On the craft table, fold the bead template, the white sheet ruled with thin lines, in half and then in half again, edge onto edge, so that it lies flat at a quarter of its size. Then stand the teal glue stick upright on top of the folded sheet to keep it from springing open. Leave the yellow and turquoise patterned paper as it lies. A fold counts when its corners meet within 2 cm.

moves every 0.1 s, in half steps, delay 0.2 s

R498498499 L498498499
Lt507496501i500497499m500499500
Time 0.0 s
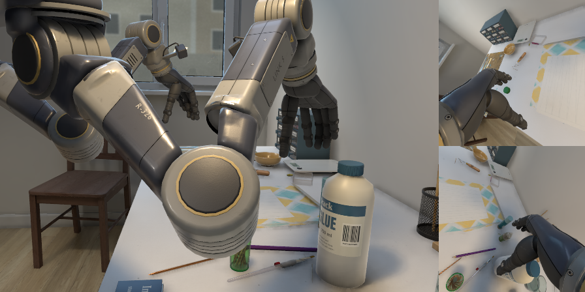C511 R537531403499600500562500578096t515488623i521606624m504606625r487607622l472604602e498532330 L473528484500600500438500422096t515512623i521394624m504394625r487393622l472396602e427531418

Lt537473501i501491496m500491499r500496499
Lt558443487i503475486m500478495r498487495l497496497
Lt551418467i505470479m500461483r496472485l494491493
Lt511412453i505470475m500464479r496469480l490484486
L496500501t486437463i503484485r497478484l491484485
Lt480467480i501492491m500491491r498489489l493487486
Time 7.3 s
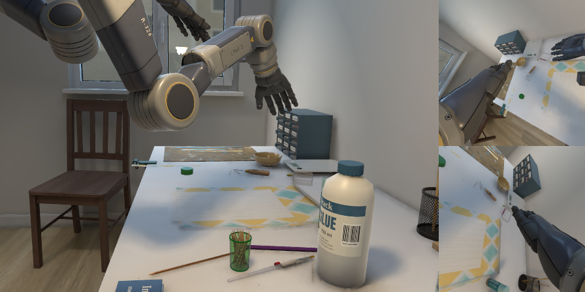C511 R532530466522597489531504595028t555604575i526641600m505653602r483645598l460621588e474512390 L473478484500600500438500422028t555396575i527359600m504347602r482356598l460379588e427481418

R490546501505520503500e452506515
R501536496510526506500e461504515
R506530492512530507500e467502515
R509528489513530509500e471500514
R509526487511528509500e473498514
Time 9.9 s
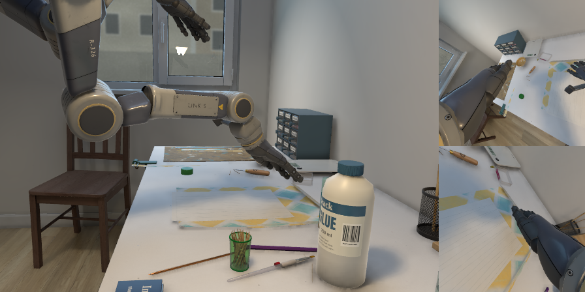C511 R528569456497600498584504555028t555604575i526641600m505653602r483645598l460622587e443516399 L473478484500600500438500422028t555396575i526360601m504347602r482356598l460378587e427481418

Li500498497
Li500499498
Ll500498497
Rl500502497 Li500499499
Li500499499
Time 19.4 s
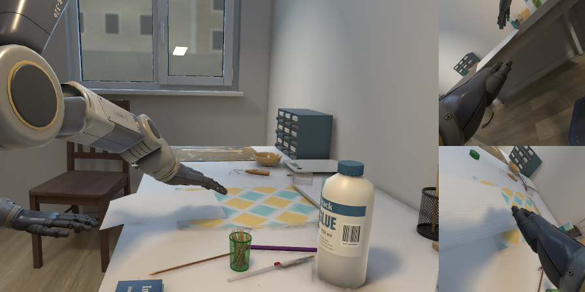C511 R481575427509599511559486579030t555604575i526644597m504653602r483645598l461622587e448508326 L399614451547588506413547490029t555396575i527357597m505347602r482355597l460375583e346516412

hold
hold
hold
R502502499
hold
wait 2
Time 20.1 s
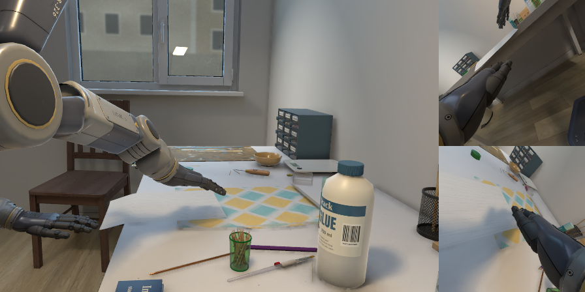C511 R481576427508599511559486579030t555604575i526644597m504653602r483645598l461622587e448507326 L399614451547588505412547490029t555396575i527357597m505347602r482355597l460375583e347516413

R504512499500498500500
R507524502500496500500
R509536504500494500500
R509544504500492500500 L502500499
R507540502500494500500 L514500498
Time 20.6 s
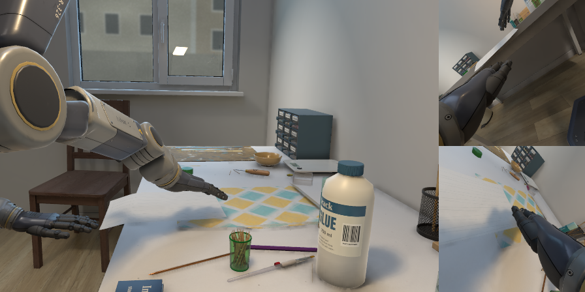C511 R483580427508599511558486581030t555604575i526644597m504653602r483645598l461622587e449508326 L399614451546588505412547490029t555396575i527357597m505347602r482355597l460375583e347516413

R502532501 L531498498
R502526499 L549496499
R499522498 L564494499
R498514499 L562480500
L551464498
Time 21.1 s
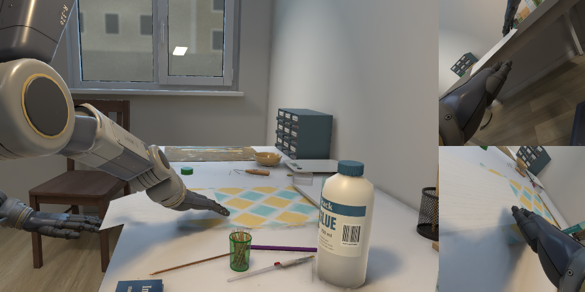C511 R484589428508599511555486582030t555604575i526644597m504653602r483645598l461622587e449510330 L408614451546588505412547490029t555396575i527357597m505347602r482355597l460375583e348516412

L532448497
L516438500
Rm500499502 L510434499e462478473
L513436501e463480479
Rm501498503l499501499 L525446501500494500500e478484481
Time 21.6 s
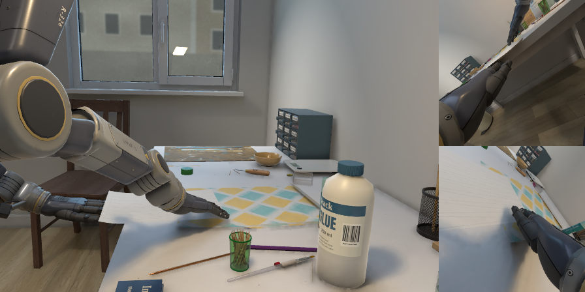C511 R484591428508599512555486582030t555604575i526644597m504654600r483645598l461622586e448511331 L418601451546589505412546490029t555396575i527357597m505347602r482355597l460375583e344513407

R500500500 L542458501500488500500e492490486
Rl499501498 L550464501500488500500
Rm500497503l500502497 L553468504501492502500
L556472507499496504500
Rl500502498 L557474511500498506500
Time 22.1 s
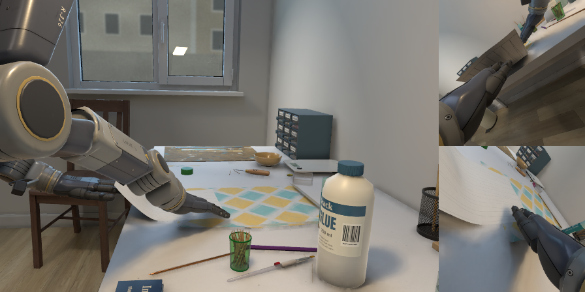C511 R484590428508599512555486582030t555604575i526644597m505654601r483645598l460622586e448511331 L430588451544589509413545483029t555396575i527357597m505347602r482355597l460375583e338510403

L557478511498500509500
Rm500497503 L557482511498500509500
Rm500497504l500501498 L557484511498500509500
L555490510496500509500
Rl500499500 L546502510496500509500
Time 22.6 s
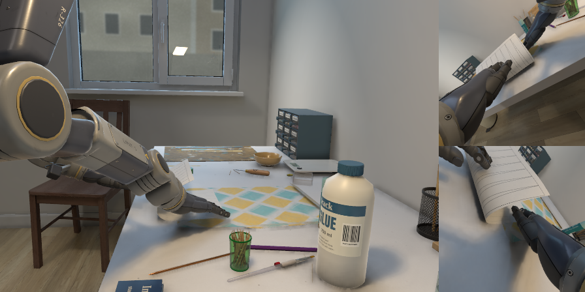C511 R484590428508599512555486582030t555604575i526644597m504654601r483645598l460624584e448511331 L444583454538592508410539482029t555396575i527357597m505347602r482355597l460375583e338514413

Rl500499501 L536514509498500509500
L525524508498500509500
L516530506498502509500
L507528504500508506500
R498500499 L501520504499514504500
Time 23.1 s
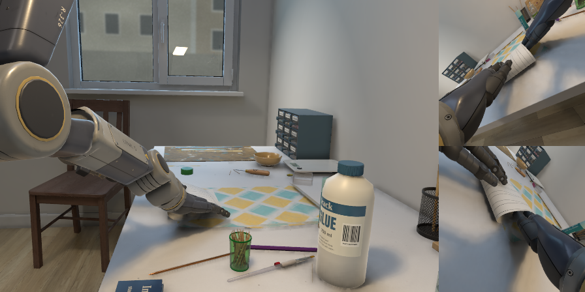C511 R484590428508599512555485582030t555604575i526644597m505654602r483645598l460623585e448511331 L455586456529595506406530481029t555396575i527357597m505347602r482355597l460375583e349518419

R498494499 L497514505501518502500
R498488501m500497503 L495508505500520500500
R498484501 L497504503499514498500
R499484498m500501499e516494491
R498488486m500502497
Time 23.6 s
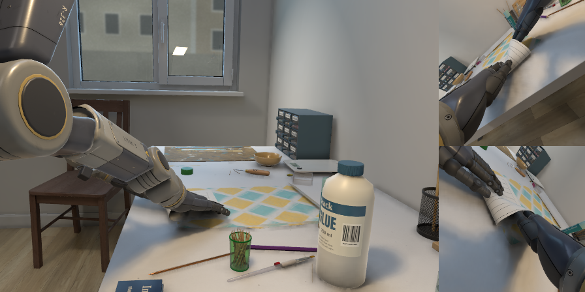C511 R484588428508599512555486582029t555604575i526644597m505651605r483645598l460623585e449510330 L455591458528596501404528496029t555396575i527357597m505347602r482355597l460375583e353520425

R496490472498500501500m500502497
R494490456495500504500
R491488446495500504500m500501499
R480478451
R470466465502500499500
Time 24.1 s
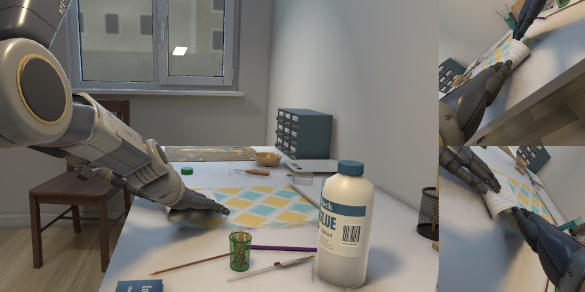C511 R483586420506599509555489583030t555604575i526644597m504653602r483645598l460623585e451507325 L455591458528596501404528496029t555396575i527357597m505347602r482355597l460375583e353520425

R469466479505500496500 L498498501
R475474490
R485486498502500499500
hold
hold
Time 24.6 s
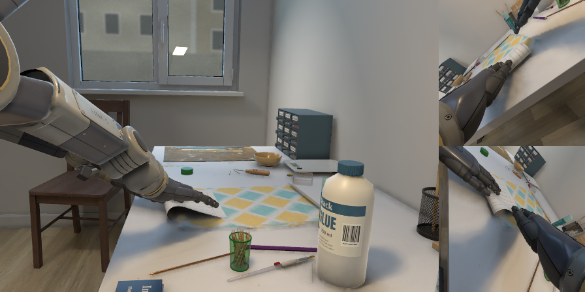C511 R477578413508599511555486582030t555604575i526644597m504653602r483645598l460623585e444499316 L455591458528596501404528496029t555396575i527357597m505347602r482355597l460375583e353520425

hold
hold
R485502506501500498500 L504502499500496500500
R469504515503500497500 L510506497500492500500
R449506524507500496500 L508512498
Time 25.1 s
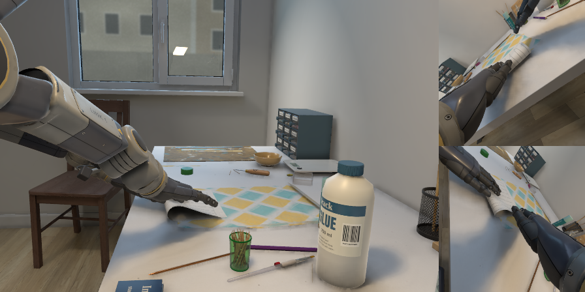C511 R477578414508599512555486582030t555604575i526644597m504653602r483645598l460623585e443499316 L455591458528596501404528495029t555396575i527357597m505347602r482355597l460375583e353520425

R434508533509500493500 L503518497499498498500
R431510537509500493500e401506542 L503516497500500492500
R435512536509500495500e411500545 L502514499503500487500
R459524524e433500543 L501508502
R484536509502498499500e450504543 L501502502501500496500
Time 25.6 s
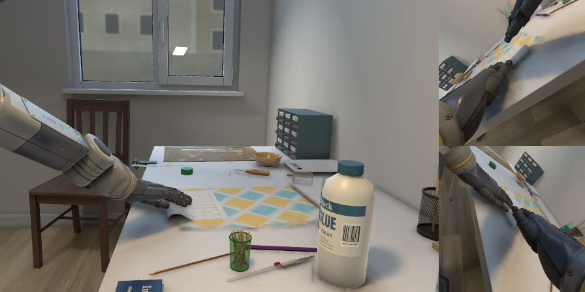C511 R461581422513597518554478581030t555604575i526644597m504653602r483645598l460623585e422502323 L457595457531595502405532492029t555396575i527357597m505347601r482355597l460375583e354521427

R496540501e466508536 L500500500499500498500
R498542499e513516511 L499498498
R499538498e549520491 L499484498499500504500
R501528498e549518489 L498468499500500506500
R499520496i500499501e526510497 L492454502498500509500t500499498
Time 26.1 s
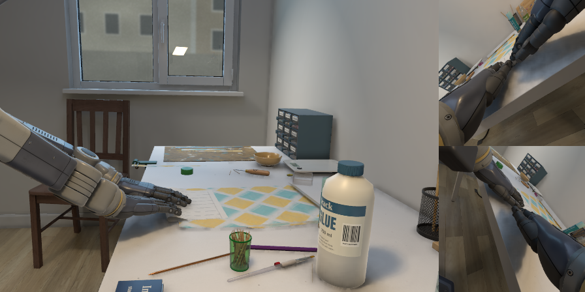C511 R457591425513597520553476581031t555604575i526645595m504653602r483645598l460623585e412504333 L457595458534594503406534492030t555397575i527357597m505347601r482355597l460375583e354521427

Ri500495507e504504505 L482446511498496509500t501499498
Ri501494509 L465458532499490502500t501498497
Ri499491514 L447478548498486499500t502497495
R501506496496502501500i499494507 L440502546498488499500
Ri500497503 L453512540499488498500
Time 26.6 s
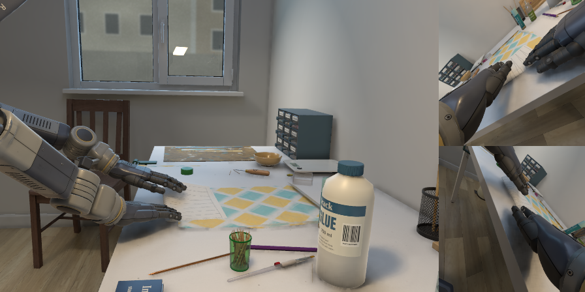C511 R457593425513597521553475581032t555604575i527647593m505654601r483645598l460623585e421506330 L451585463527596504405527487029t554396576i527357597m505347602r482355597l460375583e351519422

Rm499498502 L473526522t501501500
Rm499498503 L489538507
L498538501t500500501
Rm499497504 L499532498
Rr499499500 L500518500
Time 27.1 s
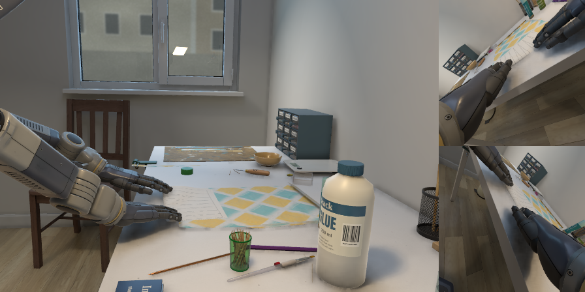C511 R457594425514597521553475581031t555604575i527643596m505655600r483645597l460623585e420506331 L443591470527596505406528481030t556396574i527357597m505347602r482355597l460375583e350519419

Rm499496504
Rm499496505 Lm500501502
hold
Rm499495505 Lm499502503
Rm499495505r501500500
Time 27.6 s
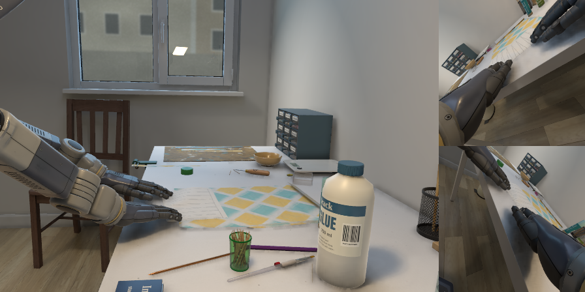C511 R457593425514597521553475581031t555604575i527643597m504655600r482644597l460623585e420506331 L443594470528596506406528481030t556396575i527356597m505345600r482355597l460375583e351519420

Rm499495505 Lm499503503
Lm499503504
R499498498m499495506 L500498500
R499486496m499494506 L500484500m499503504
R497474497 L498468501m499503503
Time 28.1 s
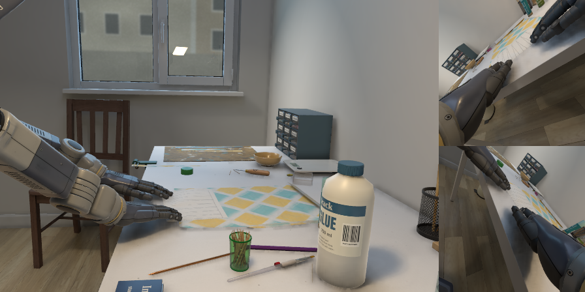C511 R458593425514597521553475581030t555604575i527643597m504654601r483644597l460623585e420506331 L443594470528596506406529481030t556396575i527357597m504345601r482355597l460375583e351519420

R498460501m500498502e454480506 L494456502m500500499
R498456509501506502500m501503497e497490488 L478458510
R490468525500516508500m501504496 L444476524501502498500m501498498
R481480538498522517500m501504496 L418490535500506494500
R479484543499526519500m500502498 L404496543500506494500
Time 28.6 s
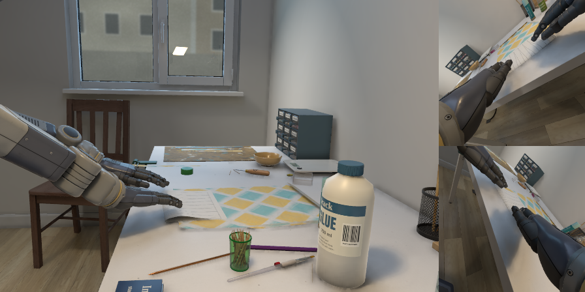C511 R457584426513597520557476579028t555604575i527643597m504650605r483644597l460623585e413503331 L439585471528596506406528481029t556396575i527357597m504348603r482355597l460375583e349518417

R477486546499526519500 L401496546500504494500
R480486547499526519500 L401496546500506494500
R479484545499528519500 L404496545500506494500
R481484545501528518500 L410496541501504496500
R481486545501526518500 L420496534501504496500
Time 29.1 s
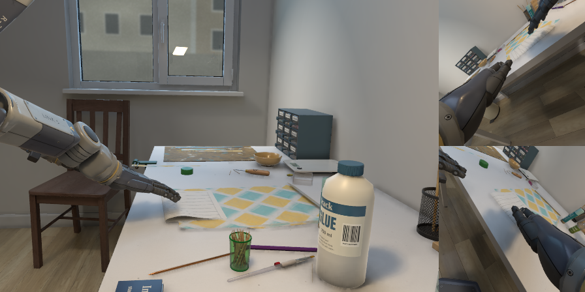C511 R451580439499598517578490562030t555604575i527643597m504653602r483644597l460623585e417508338 L412584484534594505407535487029t556396575i527357597m505347602r482355597l460375583e351517413

R479486545499526519500 L442498524499504498500
R483486542501526518500 L467500515
R486488533500522515500e533522539 L486500508
R489490522501514510500 L498498501500500500500
R494496510
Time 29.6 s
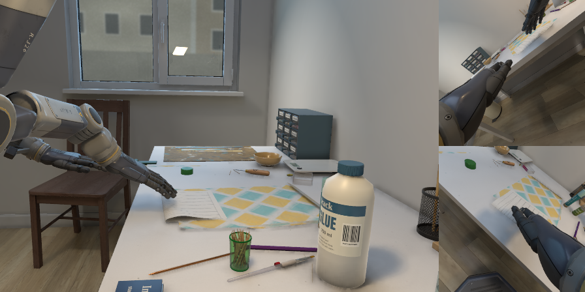C511 R445576451487597519592504540030t555604575i527643597m504653602r483644597l460623585e421515351 L396583491537593504408538489029t556396575i527357597m505347602r482355597l460375583e358520419

R498498501501502502500
hold
hold
R499512498500498500500
R498522494
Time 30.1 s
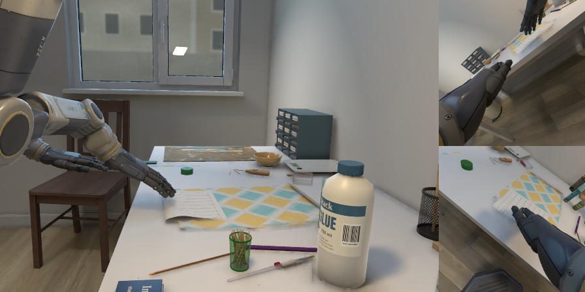C511 R444576453485597519593508535030t555604575i527643597m504653602r483644597l460623585e425517354 L396583491537593504408538489029t556396575i527357597m505347602r482355597l460375583e358520419

R500528492
R500530492
R500528492
R500524492
R498514494
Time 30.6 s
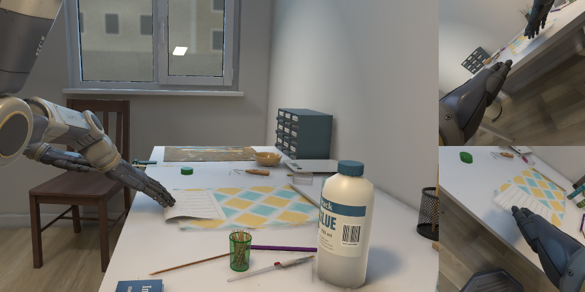C511 R444582452484597519593508536030t555604575i527643597m504653602r483644597l460623585e425517354 L396583491537593504408538489029t556396575i527357597m505347602r482355597l460375583e358520419

R499506496500498500500r499500501
R501504489499488502500 L500500500
R505502482499478502500m499498503
R508502475499470504500r499498502
R509504471499466504500m499497504r499498503
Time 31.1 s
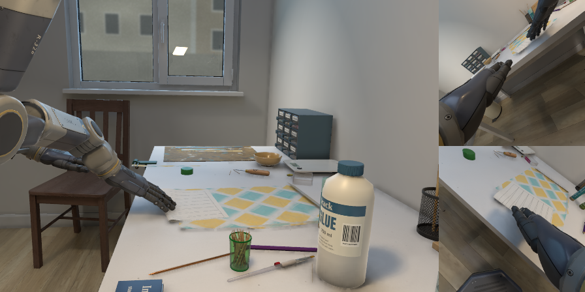C511 R444585450485597518591506542030t555604575i527643597m505655600r483646596l460623585e424517352 L396583491537593504408538489029t556396575i527357597m505347602r482355597l460375583e358520419

R510504470499464502500m500496504
R510504470499462502500
R511504472499462502500m500496505r499497503
R513504473497462503500m500496505
R514504475497462505500
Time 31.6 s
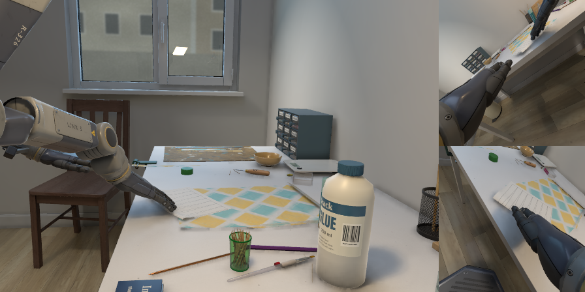C511 R447584442480597513572506569030t555604575i527643597m504654601r482646597l460623585e422513344 L396583491537593504408538489029t556396575i527357597m505347602r482355597l460375583e358520419

R515504479497462505500m501495505
R516506481497462503500
R516506481497460503500m501495505r500498502
R514504482495460504500
R514504484495460504500
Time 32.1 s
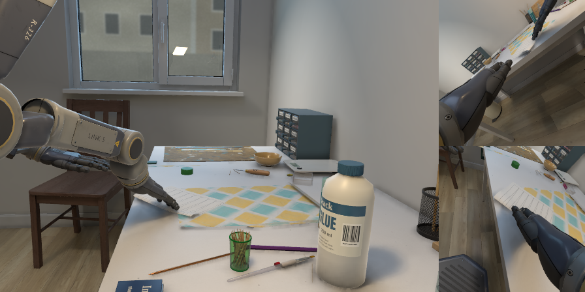C511 R452584437477597506544505589030t555604575i527643597m504654601r482645597l460623585e431513338 L396583491537593504408538489029t556396575i527357597m505347602r482355597l460375583e358520419

R517506485495460504500m501495505r500498502
R517506487495460504500
R516506489495460504500m502495505
R516506489495460504500 L499500496
R516506491494460502500 L500502485
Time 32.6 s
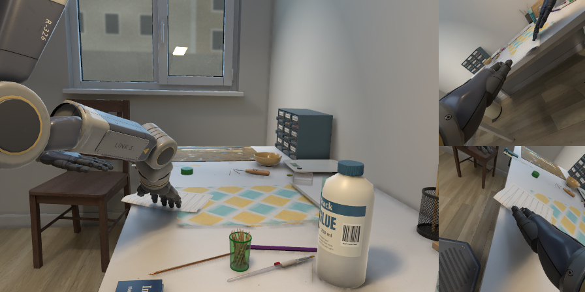C511 R458584433477597497510505599030t555604575i527643597m504653601r482644597l460623585e437515340 L396583491537593504408538489029t556396575i527357597m505347602r482355597l460375583e358520419

R515506494494462502500 L504506470501500502500
R513504494494466502500r500499502 L507510448
R509502493494472502500m501496505 L509514427501500502500
R505492495494482502500 L509518412499500502500
R501482496 L511524410
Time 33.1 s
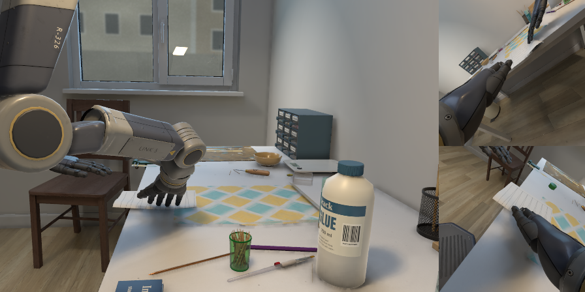C511 R463584432479597490478505597029t555604575i527643597m505653602r482645598l460623585e439519350 L397585482536593504407536489029t556396575i527357597m505347602r482355597l460375583e354518413

R503474503499496498500r500499500 L511542428501500498500
R506474513505492495500m500502498r500501499 L511562451502500491500
R513486523514488492500m499504496r500501498 L510574475502500485500
R519498532520484490500 L507576496502500485500
R523504537523482487500r500500499 L505560503501500489500
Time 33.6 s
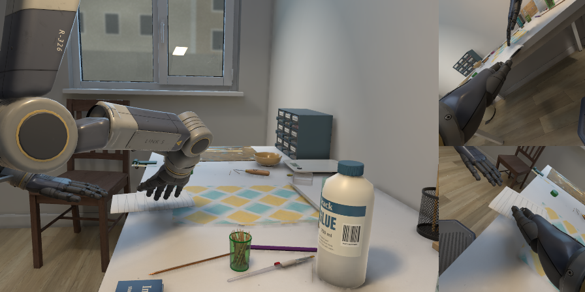C511 R465579434482598490469504595028t555604575i527643597m505651605r482644598l460623585e440520354 L401597463539592504409539490029t556396575i527357597m505347602r482355597l460375583e349513402

R523504539525482487500 L504538501500502492500
R522506535523482487500 L501518498
R524506533523482487500
R524504533525482487500
R522504535525482487500
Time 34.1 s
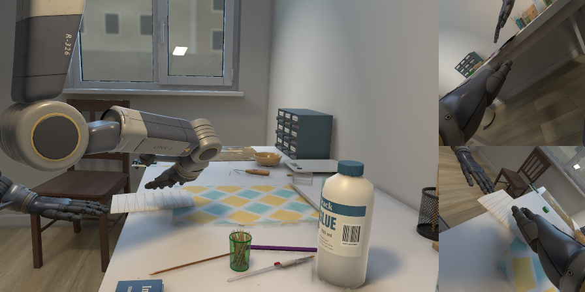C511 R472580445494599510453488587030t555604575i527643597m504653602r482645597l460623585e441521361 L402609463547588505412547490029t556396575i527357597m505347602r482355597l460375583e356518414

R522504535523482487500
R522504535523482487500
R519506530520484488500
R517504522516488491500
R507500511509494495500
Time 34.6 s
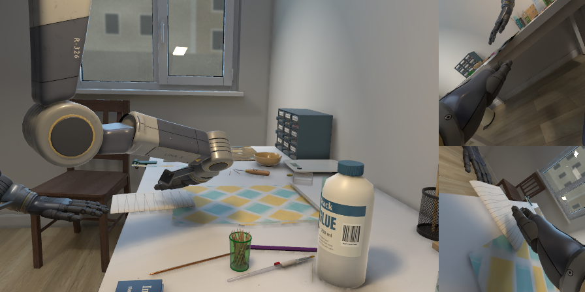C511 R479582456502595532437476574030t555604575i527643597m504653602r482645597l460623585e443521371 L402608463546588505412547490029t556396575i527357597m505347602r482355597l460375583e355518414

hold
R498500499
hold
hold
R495508505500494500500
R492516515500488500500
